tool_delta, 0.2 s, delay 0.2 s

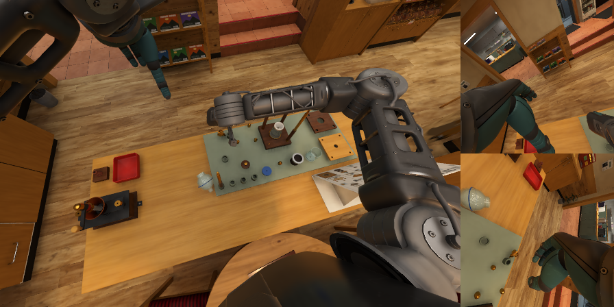R -15 512 352, 42 79 45, -91 34 26, 31, tips 15 24 124, 23 69 126, 6 70 125, -10 40 66. L -158 234 280, 0 100 0, 52 0 -86, 96, tips 15 12 123, 21 -106 124, 4 -106 125, -13 -107 122. Head -31 67. Camera 797, 0 92 39, 100 0 0

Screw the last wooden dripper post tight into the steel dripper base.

R564491436470524462499t500500500i500501500m500500500r500500500 L500500499
